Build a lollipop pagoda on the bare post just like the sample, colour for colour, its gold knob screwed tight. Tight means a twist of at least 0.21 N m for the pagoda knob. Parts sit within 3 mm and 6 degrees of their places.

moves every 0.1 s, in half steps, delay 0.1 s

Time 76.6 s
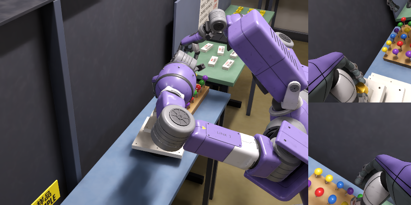C533 R540690619500600500411500545028t515525624i524568625m506568625r490540566e632670613 L513691542500600499541499409019t515471624i524438625m506436625r490458557e512654446

L498500500502606500500t499488497i499506498m500506498r500499499
L498500500502602498500t500490498i499505499m500504499
L498500502502586498500t500497499i500502499m500501499
L498500502502562498500t500501500i500499500m500499500r500501501
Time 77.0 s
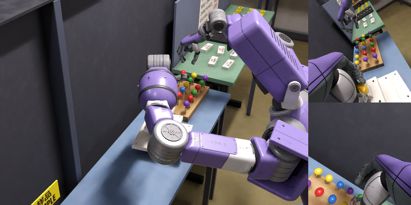C533 R540690619500600500411500545028t515525624i524568625m506568625r490540566e632670613 L513691542500600500472500404020t516472624i524438625m506436625r490457556e510664449

L498500502500522500500t499501500i500498500m500498500
L498500500498480500500t498501500i500498500m500497500e502488489
L500500500498438500500t499502500i500497500m500497500
L500500500500410498500m500497500
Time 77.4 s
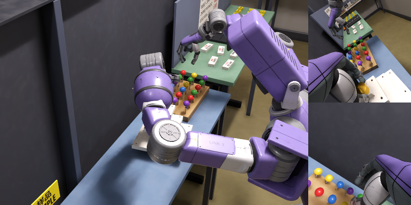C533 R540690619500600500411500545028t515525624i524568625m506568625r490540566e632671613 L513691542500600499481499402025t516474624i524435625m506433625r490458557e510662448

L500500500502398500500e515444471
L502500500502394500500i500497500r500501503
L502500502500396500500t499500500r500501505
L500500502500396498500r500501506
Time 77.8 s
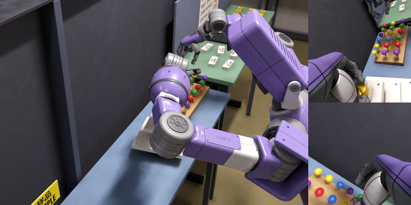C533 R540690619500600500411500545028t515525624i524568625m506568625r490540566e632670613 L513691542500600500551500414029t516476624i524432625m506431625r490459559e513651447

L500500502500394500500r500501506e525444563
L500500500500396500500m500499500e521464578
L500500500498394500500
L500500502498396500500t500497500i500502500m500502500r500500501
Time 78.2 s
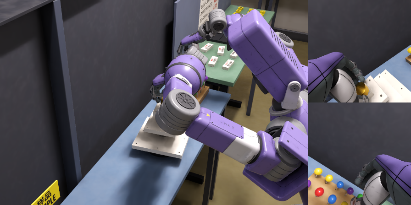C533 R540690619500600500411500545028t515525624i524568625m506568625r490540566e632670613 L513691542501600501596499471029t515475624i524431625m506431625r490460565e518643461

L502500502498394500500t500495500i500505500m500504500
L502500500498396500500
L502502500498412500500t500499500i499500500m500499500
L502502500498432498500t502491498i499502499m500502499r500499499e529492554
